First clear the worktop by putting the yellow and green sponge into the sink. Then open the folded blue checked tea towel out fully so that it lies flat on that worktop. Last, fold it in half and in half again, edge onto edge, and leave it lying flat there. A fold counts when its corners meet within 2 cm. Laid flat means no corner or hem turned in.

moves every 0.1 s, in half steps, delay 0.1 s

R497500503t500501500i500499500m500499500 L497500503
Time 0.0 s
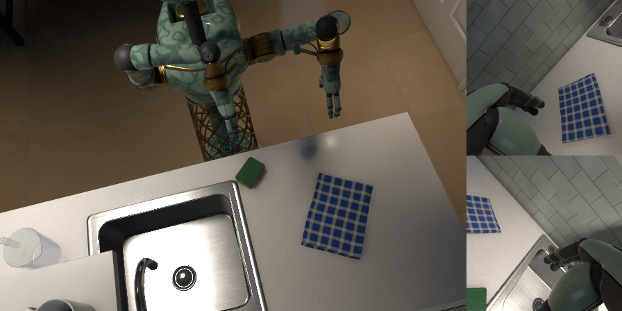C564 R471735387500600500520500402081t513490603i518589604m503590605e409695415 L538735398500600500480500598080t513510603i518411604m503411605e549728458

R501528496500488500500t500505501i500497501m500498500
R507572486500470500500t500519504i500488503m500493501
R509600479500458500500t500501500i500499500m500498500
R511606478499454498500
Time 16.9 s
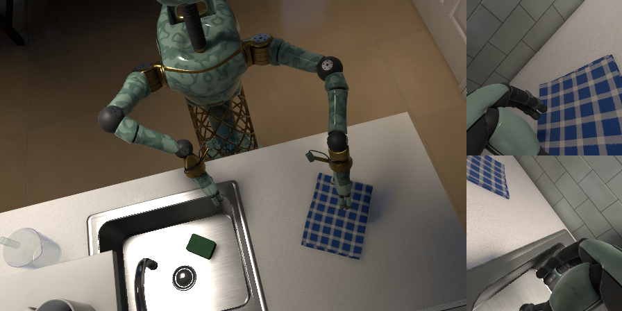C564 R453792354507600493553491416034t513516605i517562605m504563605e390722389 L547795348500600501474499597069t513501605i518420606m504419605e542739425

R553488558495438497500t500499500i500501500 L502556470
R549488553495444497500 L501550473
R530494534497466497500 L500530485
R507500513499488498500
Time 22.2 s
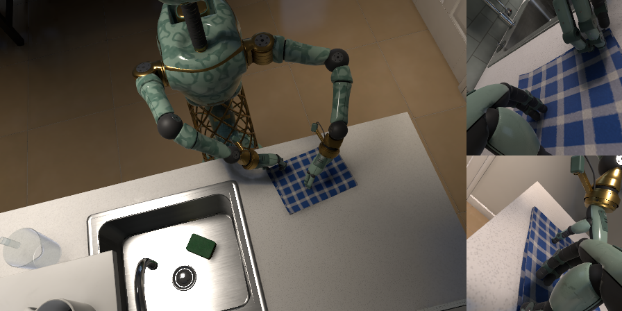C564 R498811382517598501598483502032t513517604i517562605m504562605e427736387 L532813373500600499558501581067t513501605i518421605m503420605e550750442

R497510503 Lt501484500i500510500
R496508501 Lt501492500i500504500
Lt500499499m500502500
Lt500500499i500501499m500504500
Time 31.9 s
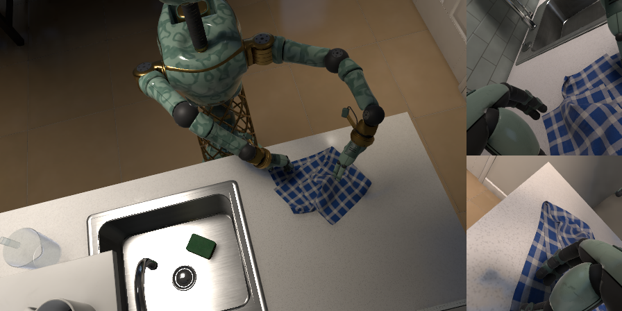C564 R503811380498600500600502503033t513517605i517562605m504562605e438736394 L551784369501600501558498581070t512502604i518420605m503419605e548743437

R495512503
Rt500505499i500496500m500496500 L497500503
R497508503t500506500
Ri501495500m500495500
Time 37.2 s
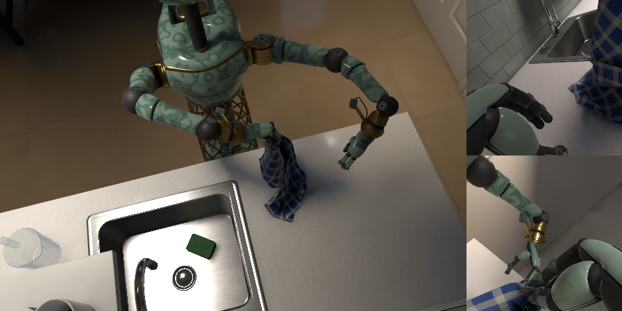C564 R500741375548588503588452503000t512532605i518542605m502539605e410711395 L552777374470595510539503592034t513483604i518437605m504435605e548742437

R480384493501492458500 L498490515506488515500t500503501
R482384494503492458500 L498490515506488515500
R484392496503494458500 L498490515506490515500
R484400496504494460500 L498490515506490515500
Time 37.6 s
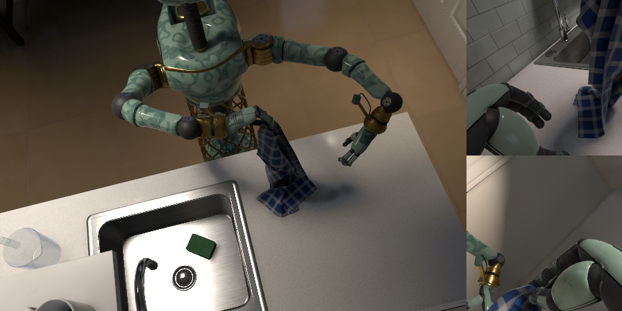C564 R497714373573568508567426507000t512532605i518542605m502539605e403714392 L552775376458590511531503595040t513487605i518434605m504434606e548742438

R485406498506494461500 L495488514504490515500
R488410501506494461500 L495488514506490515500
R490412503505494464500 L495490514506488515500
R490412501507494463500 L494490516506488515500
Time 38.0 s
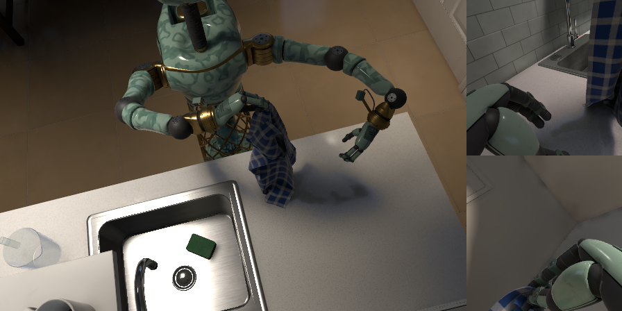C564 R495692373589544514543410506000t512532605i518542605m502539605e404716390 L552772378446584511522502597040t513487605i518434605m504434606e549743439

R490412503506494461500 L496488516506490515500
R490420503505494465500 L495490514506492513500
R490452503503496479500 L494494510503494510500
hold
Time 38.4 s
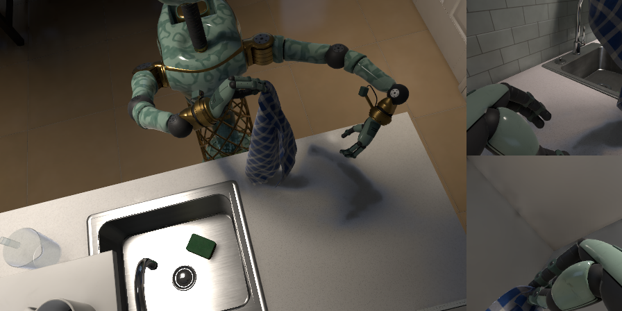C564 R494673372596519520519402503000t512532605i518542605m502539605e412717391 L552770381437577510515500599040t513487605i518434605m504434606e549743441

hold
hold
hold
hold
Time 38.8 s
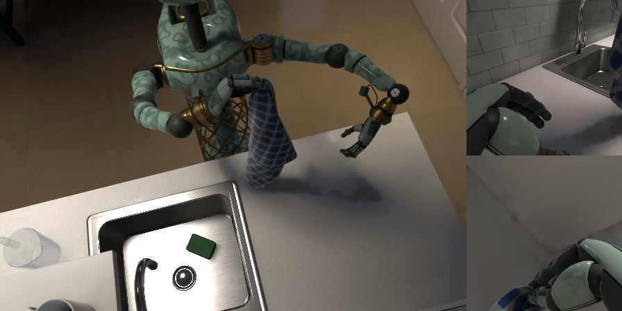C564 R494673372596518520517402504000t512532605i518542605m502539605e414717391 L552770381436576509515500599040t513487605i518434605m504434606e550743441

R496504509 L490500503
hold
R496502507
hold
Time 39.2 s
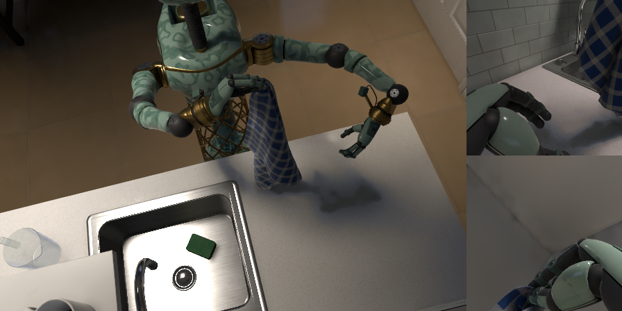C564 R494673372596518520518402504000t512532605i518542605m502539605e413717391 L551770381436576509515500599040t513487605i518434605m504434606e550743442

hold
hold
hold
hold
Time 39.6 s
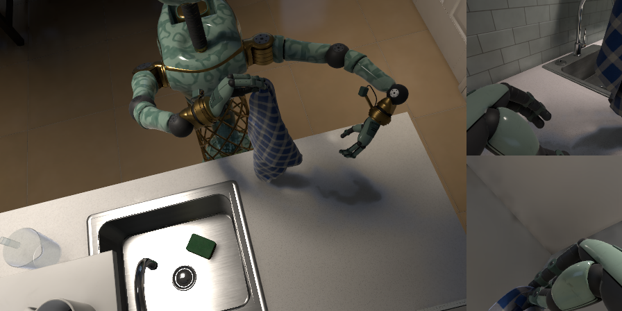C564 R494673373596518520518402504000t512532605i518542605m502539605e413717391 L551770381436576509515500599040t513487605i518434605m504434606e550743442

hold
hold
hold
hold
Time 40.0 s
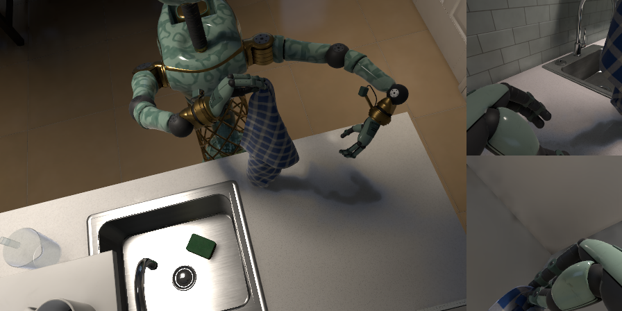C564 R494673373596518520518402504000t512532605i518542605m502539605e413717391 L551770381436576509515500599040t513487605i518434605m504434606e550743442

hold
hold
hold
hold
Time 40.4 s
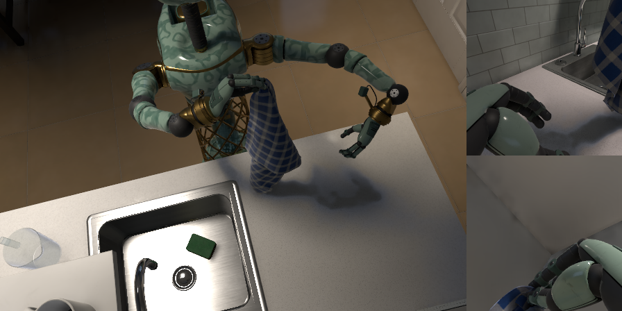C564 R494673373596518520518402504000t512532605i518542605m502539605e413717391 L551770381436576509515500599040t513487605i518434605m504434606e550743442

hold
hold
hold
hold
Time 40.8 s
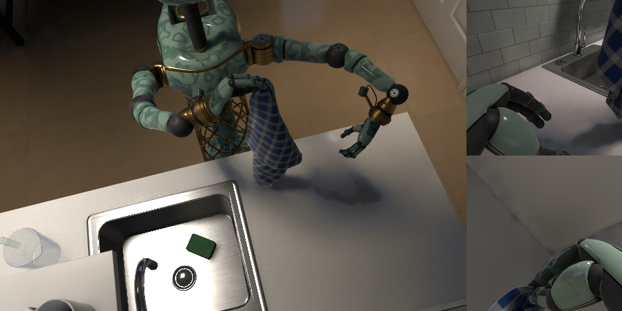C564 R494673373596518520518402504000t512532605i518542605m502539605e413717391 L551770381436576509515500599040t513487605i518434605m504434606e550743442

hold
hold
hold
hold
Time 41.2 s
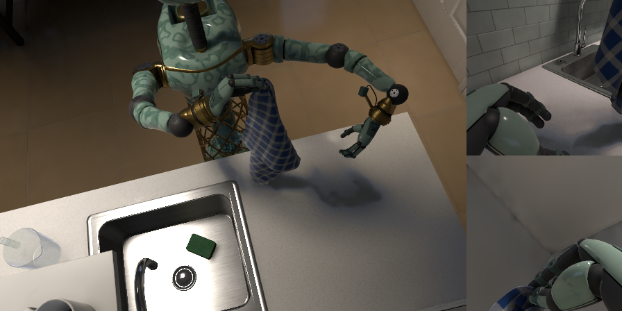C564 R494673373596518520518402504000t512532605i518542605m502539605e413717391 L551770381436576509515500599040t513487605i518434605m504434606e550743442

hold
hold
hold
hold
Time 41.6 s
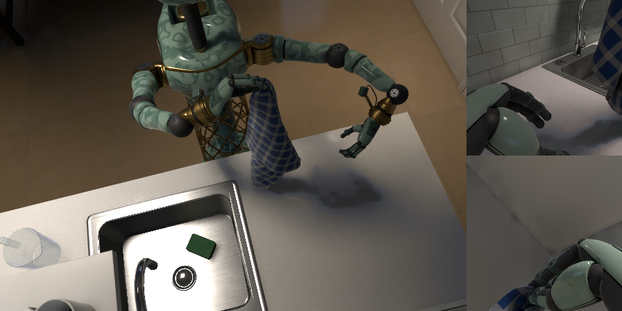C564 R494673373596518520518402504000t512532605i518542605m502539605e413717391 L551770381436576509515500599040t513487605i518434605m504434606e550743442

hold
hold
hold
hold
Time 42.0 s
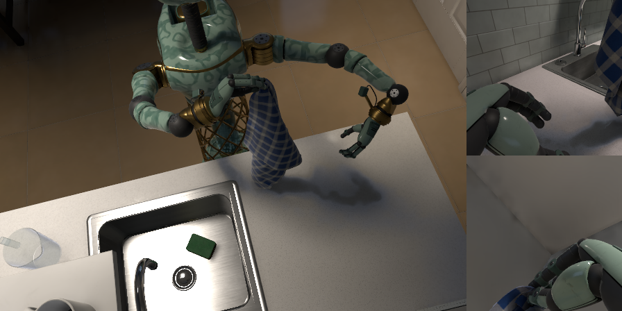C564 R494673373596518520518402504000t512532605i518542605m502539605e413717391 L551770381436576509515500599040t513487605i518434605m504434606e550743442

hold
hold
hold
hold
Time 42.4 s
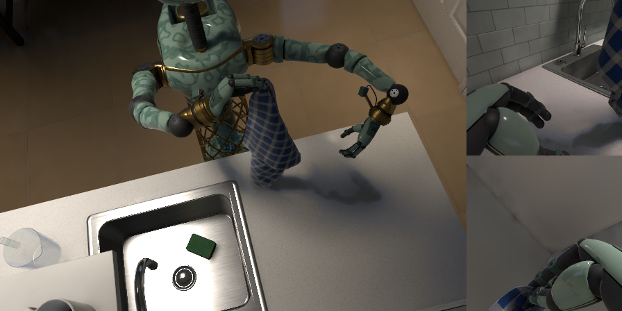C564 R494673373596518520518402504000t512532605i518542605m502539605e413717391 L551770381436576509515500599040t513487605i518434605m504434606e550743442

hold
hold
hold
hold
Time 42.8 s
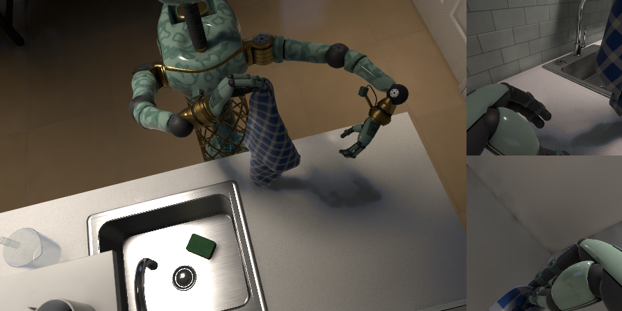C564 R494673373596518520518402504000t512532605i518542605m502539605e413717391 L551770381436576509515500599040t513487605i518434605m504434606e550743442

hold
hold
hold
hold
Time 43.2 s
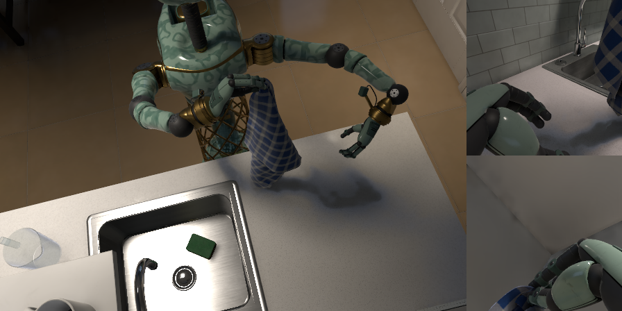C564 R494673373596518520518402504000t512532605i518542605m502539605e413717391 L551770381436576509515500599040t513487605i518434605m504434606e550743442

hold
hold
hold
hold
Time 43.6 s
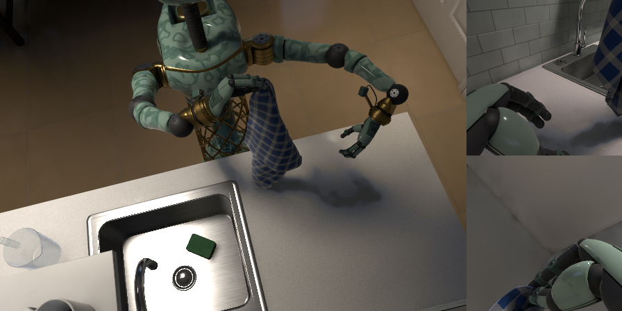C564 R494673373596518520518402504000t512532605i518542605m502539605e413717391 L551770381436576509515500599040t513487605i518434605m504434606e550743442

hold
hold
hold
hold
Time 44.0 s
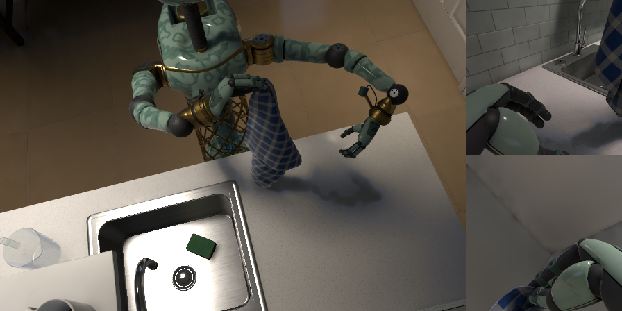C564 R494673373596518520518402504000t512532605i518542605m502539605e413717391 L551770381436576509515500599040t513487605i518434605m504434606e550743442

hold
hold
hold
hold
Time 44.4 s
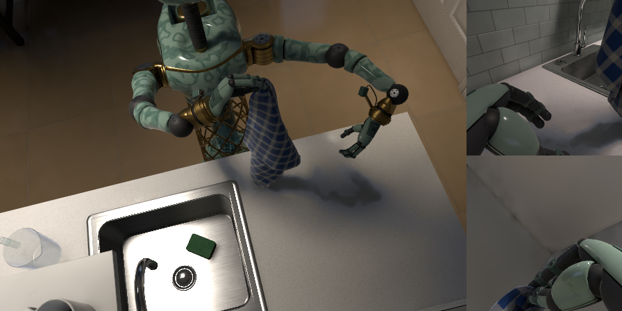C564 R494673373596518520518402504000t512532605i518542605m502539605e413717391 L551770381436576509515500599040t513487605i518434605m504434606e550743442

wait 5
Re507496504
hold
Re505490509
Re506486513
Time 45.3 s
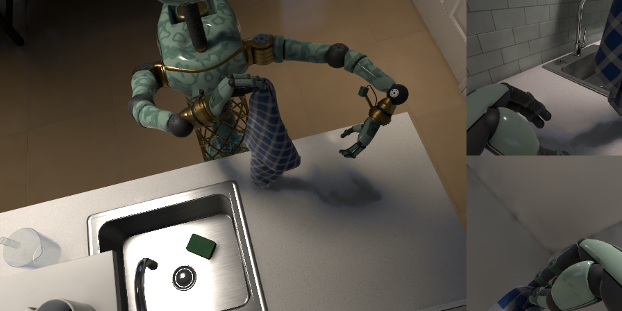C564 R494673373596518520518402504000t512532605i518542605m502539605e413716392 L551770381436576509515500599040t513487605i518434605m504434606e550743442

R492498502501510498500 L490498503500496500500
R488498495501530498500 L483498498500490500500
R485500491500546500500 L478496494500486500500
R485502491500550500500 L476496494499484502500
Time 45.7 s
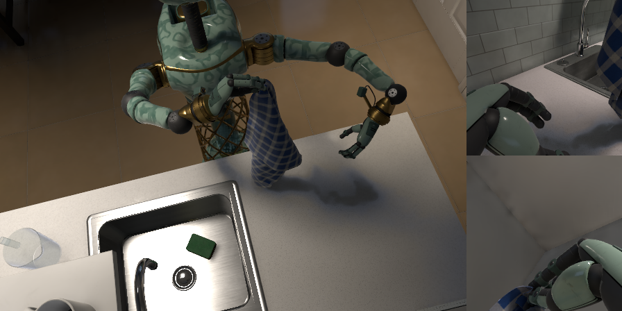C564 R494673371598517510517401501000t512532605i518542605m502539605e407713393 L550770380436576507511500599040t513487605i518434605m504434606e550743444

R489502490500550500500 L478496494499484502500
R493504487499550502500 L481498493501484502500
R494504485499550502500e521534478 L483498490501484502500
R492500484500552500500 L481498491499484504500
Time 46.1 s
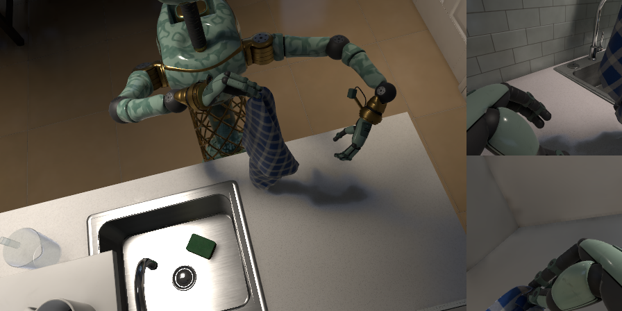C564 R492673367594518472517402495000t512533605i518542605m502539605e401716390 L546769377434575499499500600040t513487605i518434605m504434606e551744450

R490498484502552499500 L480498493499484502500
R490498486499550498500 L478496494499484502500
R490498486499550498500 L478494494499484502500
R490498486500552500500e545484515 L480496493499484502500
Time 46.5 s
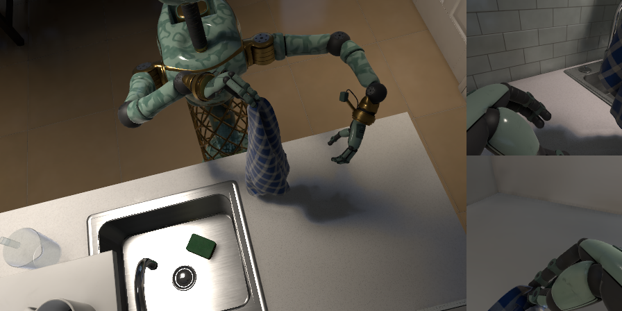C564 R490673362577518438514402489000t512533605i518542605m502539605e406718389 L542769374433574491487501599040t513487605i518434605m504434606e552744454

R492500484500552500500 L479496491499484502500
R493500483500550500500 L479498491501484502500
R493500483500550500500 L479498491501484502500
R493500483500550500500 L479496491499484502500
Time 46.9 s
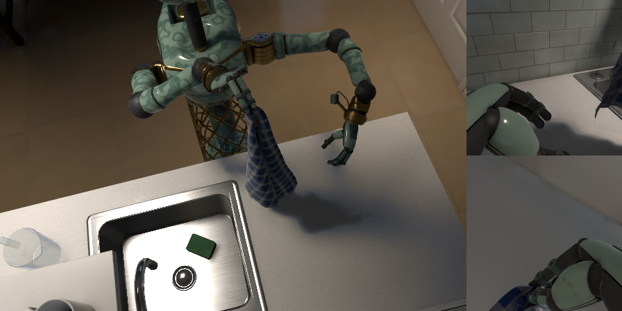C564 R489672357548518414509402485000t512533605i518542605m502539605e415714393 L538768372434573482474501597040t513487605i518434605m504434606e552745456

R493498483500550500500 L480496493499484502500
R493498483500550500500 L480496493499484502500
R493500487499542498500 L482496494499488502500
L489498499501494502500
